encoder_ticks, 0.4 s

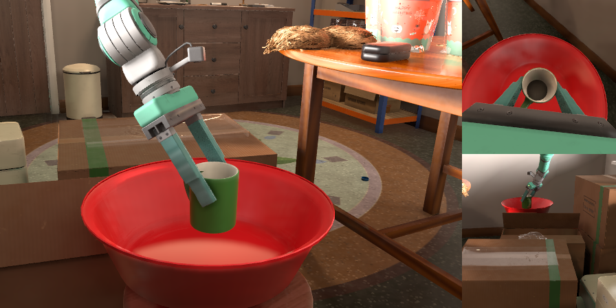R joints 119 -63 -67 56 -36 -39 105, 712 435 587, 43 38 -82, 67 -75 0, 78. Camera 1333 122 880, -83 45 -32, 47 88 4
3398,1333,1286,2687,1639,1607,3246,78

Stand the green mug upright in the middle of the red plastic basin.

3410,1344,1294,2652,1628,1645,3271,68
